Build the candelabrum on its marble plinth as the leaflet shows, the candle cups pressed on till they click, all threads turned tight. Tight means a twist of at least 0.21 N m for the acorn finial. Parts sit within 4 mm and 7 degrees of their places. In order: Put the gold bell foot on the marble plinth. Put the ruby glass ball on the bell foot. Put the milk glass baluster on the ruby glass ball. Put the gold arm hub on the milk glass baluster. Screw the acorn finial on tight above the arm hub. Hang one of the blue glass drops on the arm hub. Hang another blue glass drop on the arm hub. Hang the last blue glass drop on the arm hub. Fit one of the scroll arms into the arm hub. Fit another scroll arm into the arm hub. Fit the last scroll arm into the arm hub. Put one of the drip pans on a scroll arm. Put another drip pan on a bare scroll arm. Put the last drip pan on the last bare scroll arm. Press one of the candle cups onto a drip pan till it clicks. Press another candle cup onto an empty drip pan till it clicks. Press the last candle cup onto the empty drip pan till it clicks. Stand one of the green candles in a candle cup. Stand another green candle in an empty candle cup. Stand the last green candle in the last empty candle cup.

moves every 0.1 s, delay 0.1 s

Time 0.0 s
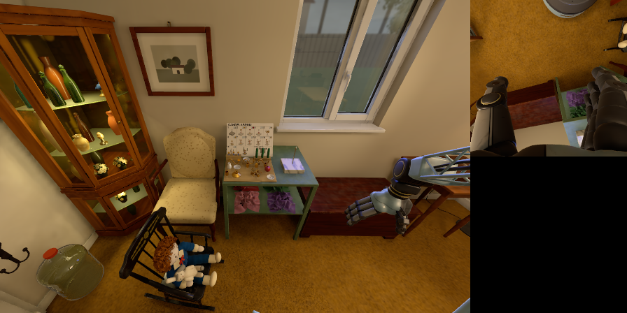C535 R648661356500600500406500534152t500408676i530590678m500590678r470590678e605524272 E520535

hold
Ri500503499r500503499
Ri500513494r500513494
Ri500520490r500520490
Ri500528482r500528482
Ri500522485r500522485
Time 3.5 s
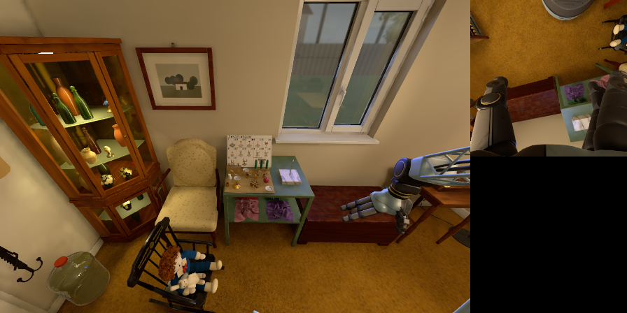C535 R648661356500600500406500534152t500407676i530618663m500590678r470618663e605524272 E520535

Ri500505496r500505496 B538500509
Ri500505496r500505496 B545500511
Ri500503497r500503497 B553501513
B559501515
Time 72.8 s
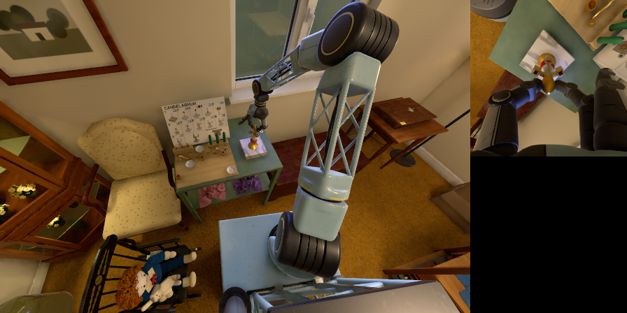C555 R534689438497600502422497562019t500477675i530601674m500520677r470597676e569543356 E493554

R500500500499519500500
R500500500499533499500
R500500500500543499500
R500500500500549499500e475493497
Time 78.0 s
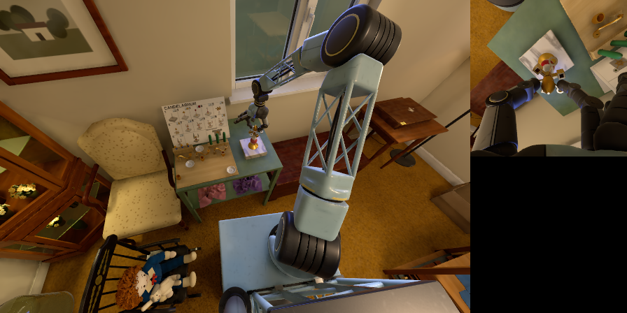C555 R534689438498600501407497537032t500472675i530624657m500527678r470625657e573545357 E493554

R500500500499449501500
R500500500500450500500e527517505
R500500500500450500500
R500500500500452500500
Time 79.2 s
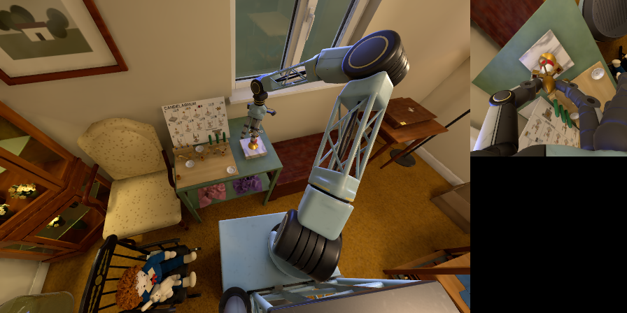C555 R534689438499600498454497411023t500475676i530624657m500522679r470625657e592558361 E493554

Rt500518493i500493506m500473488r500493506
R500499500500507500500t500518493i500492506m500473488r500492506
R500499500500517500500i500492506r500492506
R500499499500530500500i500492506r500492506
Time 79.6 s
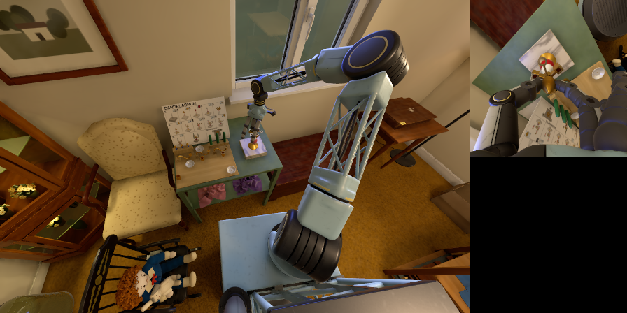C555 R534689438499600497451497413020t500477676i530617663m500520678r470617663e591558361 E493554

R500499499500541500500t500517494i500492505r500492505
R500499499500548500500i500492505r500492505e483486496
R500499499500550500500i500492505m500474489r500492505
R500499500500550500500i500492505r500492505
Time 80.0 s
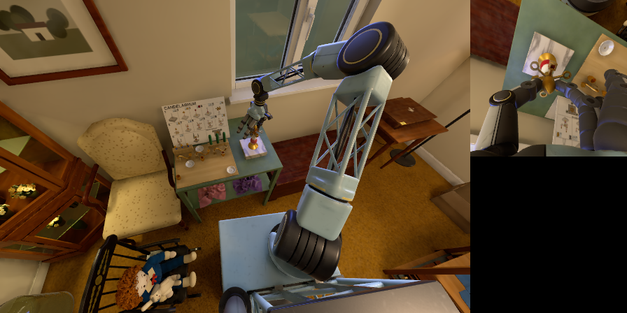C555 R534689438497600498414497449020t500477676i530607670m500520678r470607670e586553359 E493554

R500499500500551500500i500493504r500492504
R500499500500552499500
R500499500500552500500
R500499500500552500500t500516494i500498501m500475489r500497501
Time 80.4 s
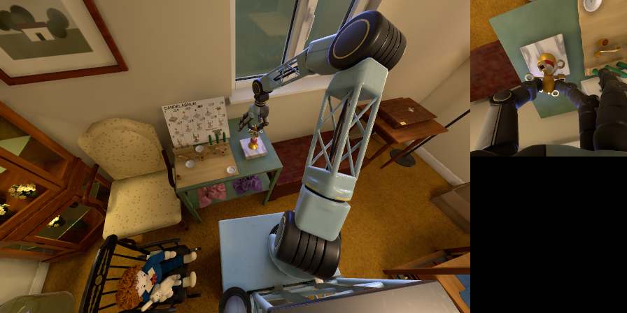C555 R534689438497600500402497518020t500477676i530599675m500520678r470598675e576547358 E493554

R500499500500552500500
R500499500500552499500e473491497
R500499500500552499500
R500499500500552500500
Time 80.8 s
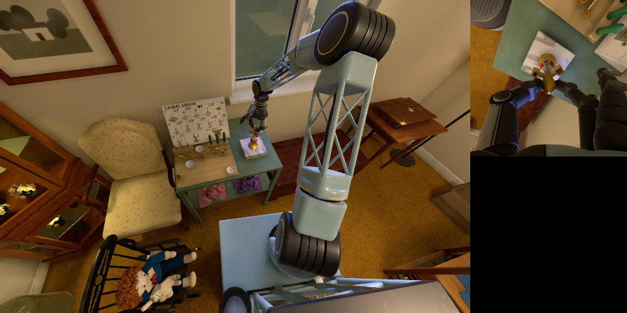C555 R534689438498600502439497579020t500477676i530598675m500520678r470595676e565543356 E493554

R500500500500552500500
R500499500500552500500
R500499500500553499500
R500499500500553499500
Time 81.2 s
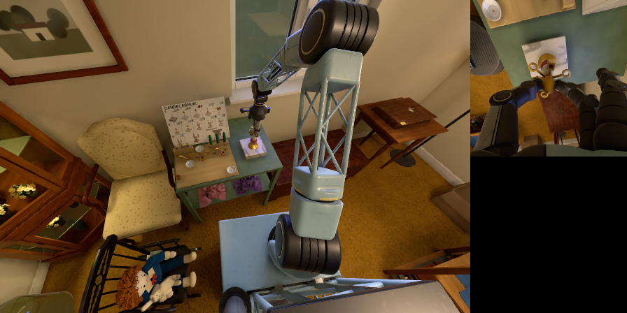C555 R534689438500600503507497600020t500477676i530598676m500520678r470595676e554540355 E493554

R500499500500552499500
R500499500500552500500
R501500500500552500500e476501499
R501500500500552499500
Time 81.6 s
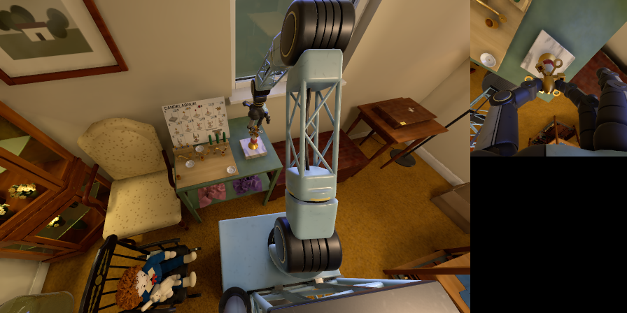C555 R534689438502600502573497569020t500477676i530598676m500520678r470595676e542539354 E493554

R501499500500553499500
R501499500500554499500
R501499500500554500500
R501499500500555500500e478505500
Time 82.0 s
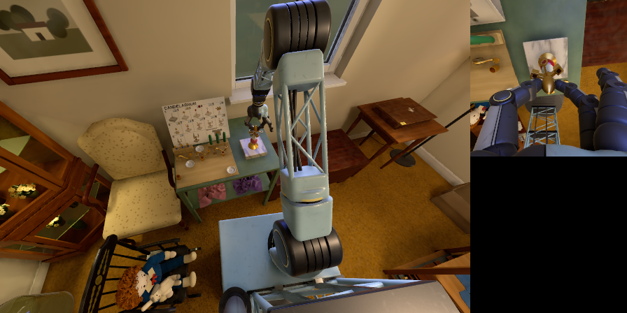C555 R534689438503600500600497501020t500477676i530598676m500520678r470595676e531540354 E493554

R501499500500555499500
R501499500500554499500
R501500500500548499500
R501499500500542500500t500514495i500499500m500479492
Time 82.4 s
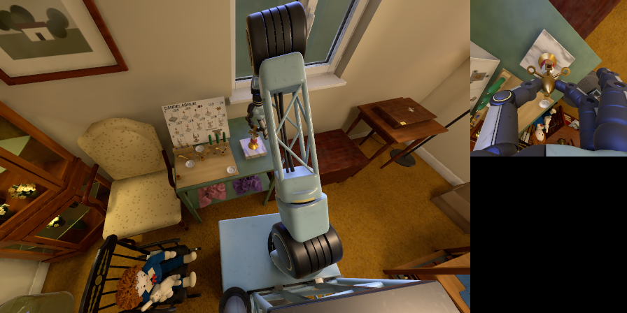C555 R534689438502600498573497431020t500477676i530598676m500520678r470595676e522543354 E493554

R501499500500531500500t500506498m500491497
R501499500500522500500t500499500i500501500m500500501
R501499500500512500500i500501500m500501500
R501500500t500499500
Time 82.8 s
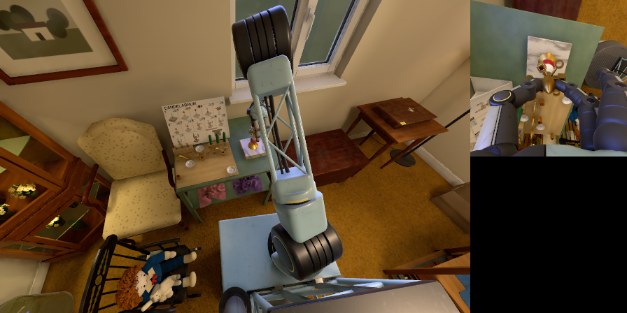C555 R534689438501600498533497406022t500476676i530597676m500521679r470595676e516545354 E493554

Rm500500499
Rt500498500m500501499
Rt500495499m500504499
Rm500504499
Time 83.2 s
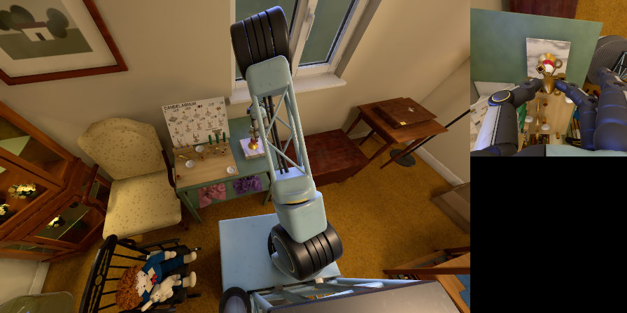C555 R534689438501600498529497404026t500474676i530598676m500523678r470595676e515545354 E493554

Rt500498500i500506497m500503500r500507497
Ri500514491r500518490
R500500499500493500500i500515491r500520488
R500500500500483500500i500514490r500518488
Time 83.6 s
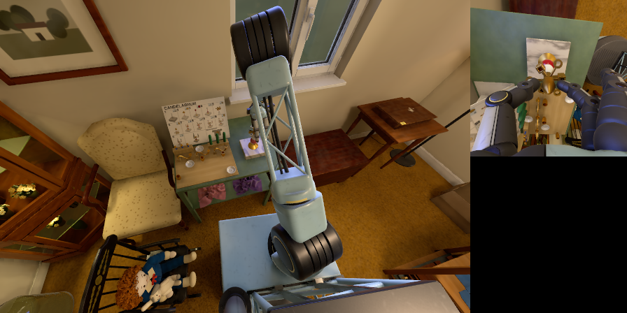C555 R534689438501600497530497405032t500471676i530606671m500526678r470606671e515545354 E493554

R500500500500470500500i500514489r500513490
R500500500500459500500i500511491r500509493
R501499500500451500500r500506495e523493500
R500499500500447500500i500504497
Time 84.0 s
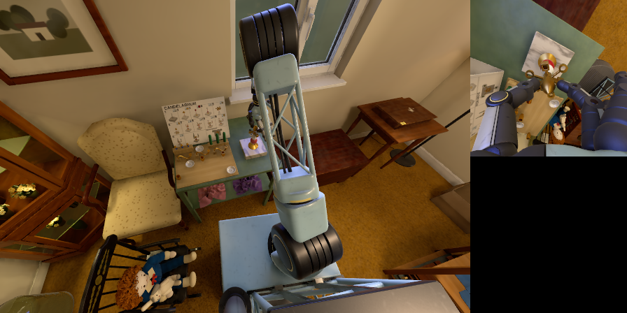C555 R534689438502600498569497428032t500471676i530622659m500526678r470622659e520543354 E493554

R500499500500446500500
R499500499500446500500r500501499
R500500499500446501500
R501500500500446501500
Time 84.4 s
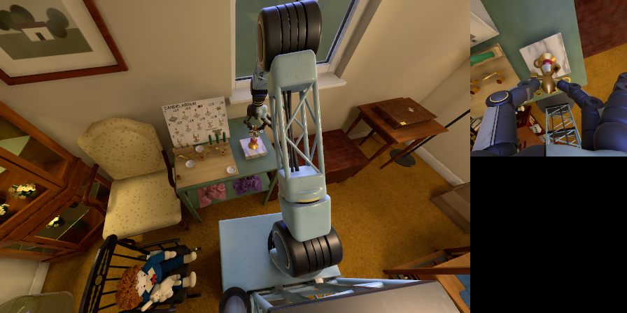C555 R534689438504600500600496495032t500471676i530625657m500526678r470624657e529541354 E493554

R501499500500446501500
R499499500500447500500e530497501
R500499500500448500500
R501500500500449501500
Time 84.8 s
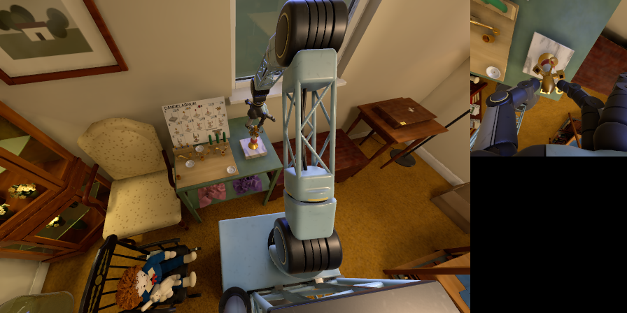C555 R534689439503600502576496565032t500471676i530624657m500526678r470624657e540539354 E493554

R500501499499449501500
R500500499500448501500
R500500500500448500500
R501500500500448500500
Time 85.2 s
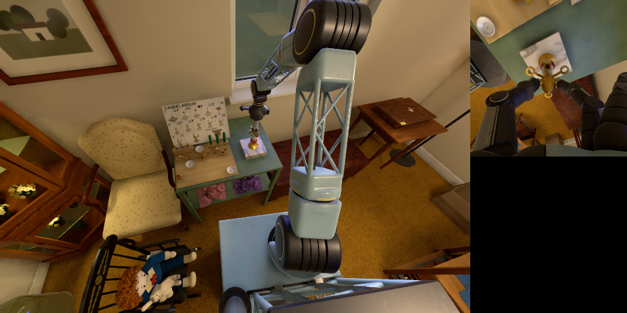C555 R534689438500600503513497599032t500471676i530624657m500526678r470624657e551540355 E493554

R500500500500449500500
R500500500500449501500
R500499500499448501500
R500500500499448501500e532511504
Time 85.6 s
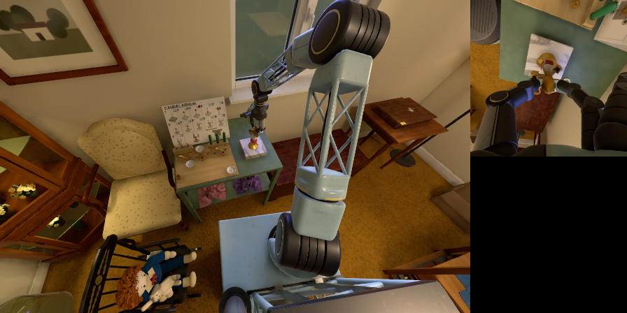C555 R534689438498600503444497583032t500471676i530624657m500526678r470624657e562541356 E493554

R500500500500448500500
R500500500500449500500
R500500500500449500500
R500500501500448501500e530515505
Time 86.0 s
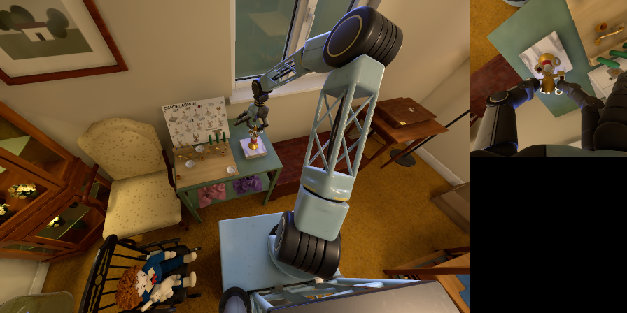C555 R534689438498600501403498524032t500471676i530624657m500526678r470624657e573546357 E493554

R500500500500448501500
R501500500500449500500
R500500500500450500500
R499500500500454500500
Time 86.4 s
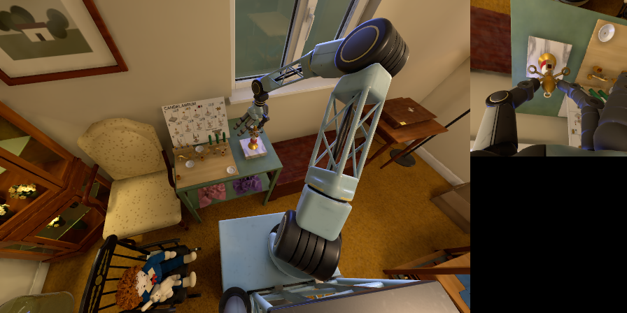C555 R534689438498600499412498453032t500471676i530624657m500526678r470624657e584552359 E493554

R500500500500460500500t500502500m500499500e519515504
R500500500500470500500t500505500m500496500
R500500500500479500500t500505500m500495500
R500500500500489500500t500505500
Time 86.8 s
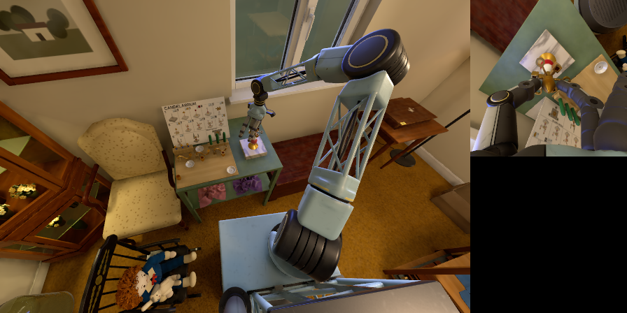C555 R534689438499600498446497416027t500474676i530624657m500525678r470624657e591557360 E493554

Rt500505500m500495500
Rt500501500m500499500
Rt500508497i500498501m500488496r500497503
Rt500515494i500495504m500476490r500493506
Rt500521491i500493506m500470486r500493506
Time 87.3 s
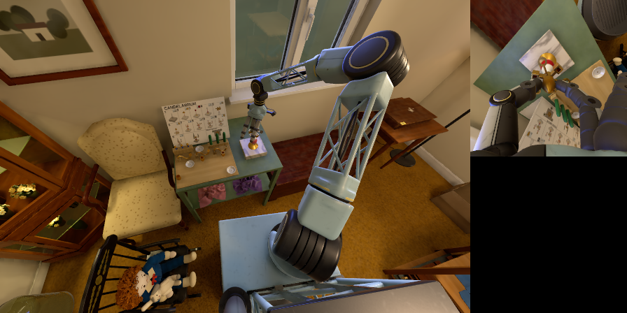C555 R534689438499600498452497413023t500476676i530624658m500522678r470624657e592558361 E493554

Rt500520492i500492506r500492506
R499500499t500520492i500492506m500471487r500492506
Ri500492506m500470487r500492506
Ri500492505r500492505
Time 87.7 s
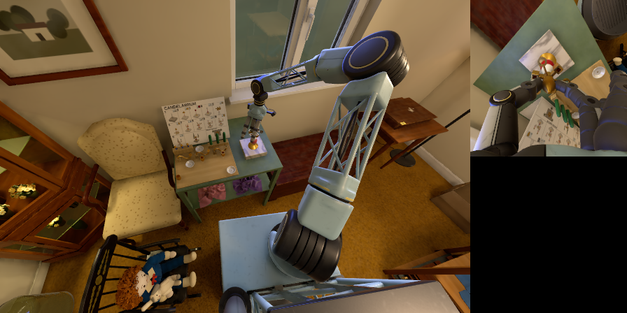C555 R534689438499600498451497413020t500477675i530615665m500520677r470615665e592558361 E493554

Ri500492505r500492505
Ri500492505m500471487r500492505
Ri500492505r500492505
R499499499500504500500i500492504r500492504
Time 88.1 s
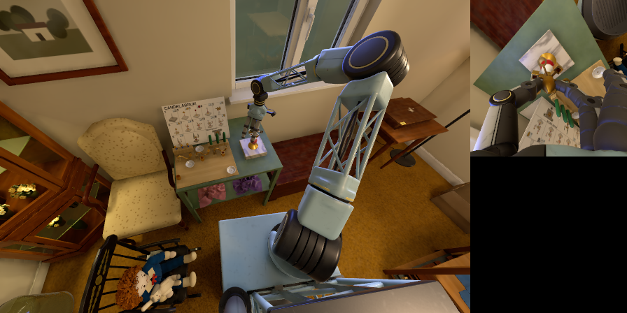C555 R534689438499600498451497413020t500477675i530606671m500520677r470605671e592558361 E493554

R499499499500513500500
R499500499500524500500
R499500499500537500500i500496501r500496501
R499500499500546500500
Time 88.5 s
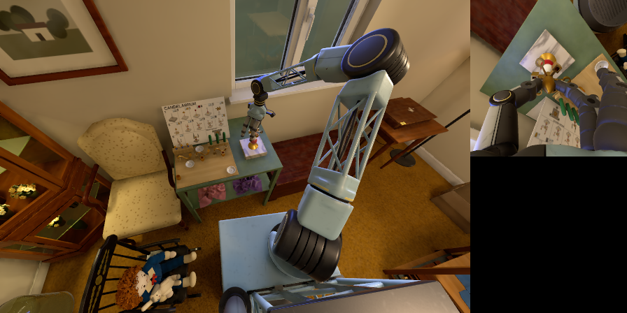C555 R534689438498600498438497422020t500477675i530598675m500520677r470597675e590557360 E493554

R499500499500551500500
R499500499500552500500
R499500500499552500500e478487496
R499500500499552500500
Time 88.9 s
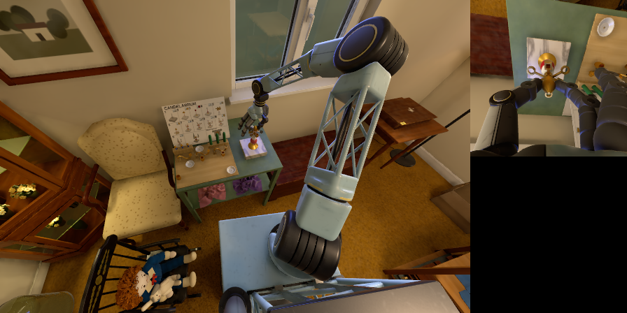C555 R534689438497600500403497477020t500477676i530594676m500520677r470594676e581550358 E493554

R499500500500553500500
R499500500500553499500
R499500500500553499500
R499500500500552500500
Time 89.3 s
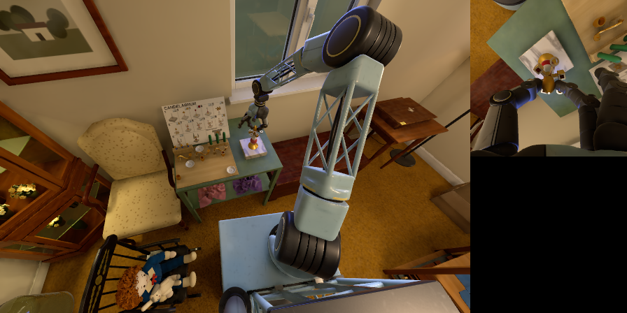C555 R534689438497600501413497548020t500477675i530594676m500520677r470594676e571545357 E493554

R499500500500552500500e474491496
R499500500500552500500
R500500500500552499500
R500500500500552499500
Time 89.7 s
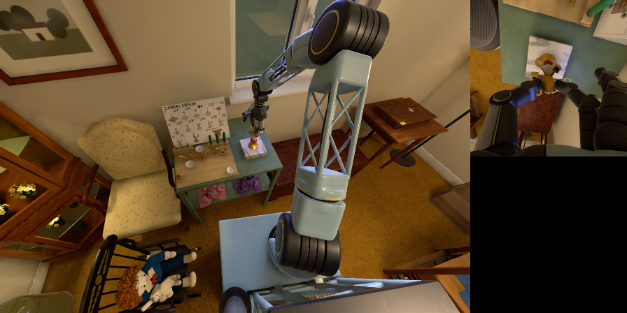C555 R534689438498600502467497594020t500477675i530594676m500520677r470594676e560541356 E493554

R500500500500553499500
R500500500500553500500e473497498
R500500500500552499500
R500500500500551499500
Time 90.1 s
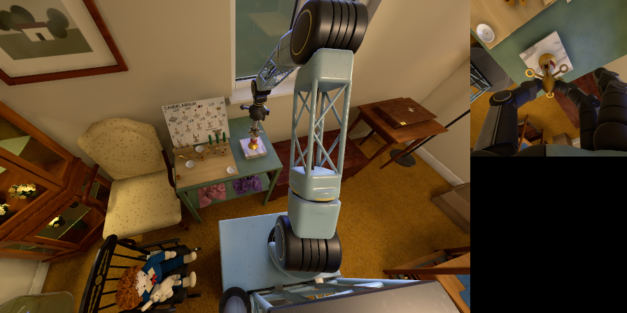C555 R534689438501600503539497592020t500477675i530594676m500520677r470594676e548539355 E493554

R500500500500552499500
R500500500500554500500
R500500500500555500500e476503499
R500500500500554499500
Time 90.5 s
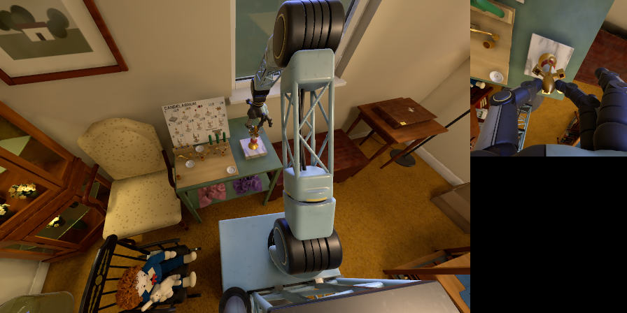C555 R534689438502600501591497542020t500477675i530594676m500520677r470594676e537540354 E493554

R500500500500554499500
R500500500500554499500
R501500499500554500500
R501500499500554500500
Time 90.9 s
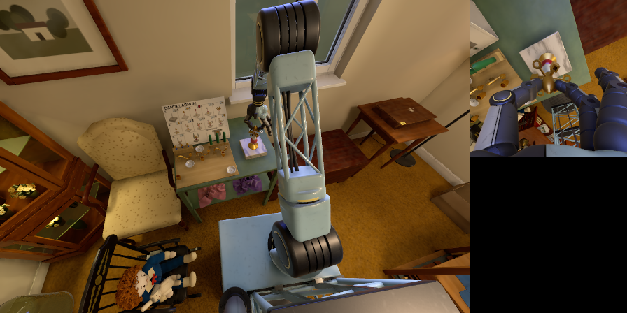C555 R534689438503600499594497467020t500477675i530594676m500520677r470594676e527541354 E493554

R501500499500550500500
R500500499500543499500t500519492m500473488e483505500
R500500499500533499500t500509497m500486495
R500500499500524500500t500499500m500499500
